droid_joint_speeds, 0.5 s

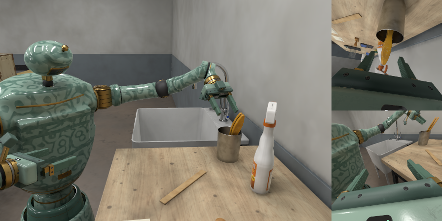R joints 53 48 -24 114 -71 85 -81, 437 -124 1031, -20 97 -16, 98 21 6, 110. L joints 107 66 -66 77 121 -77 2, 672 425 1088, 70 -36 -61, 48 88 4, 65. Torso joints 201. Camera 1047 -358 1356, -63 72 -31, 75 66 1

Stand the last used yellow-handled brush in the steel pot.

[0.00, 0.00, 0.00, 0.00, 0.00, 0.00, 0.00, 0.00, 0.33, 0.08, 0.01, -0.03, 0.29, -0.73, 0.33, 0.37, 0.000]
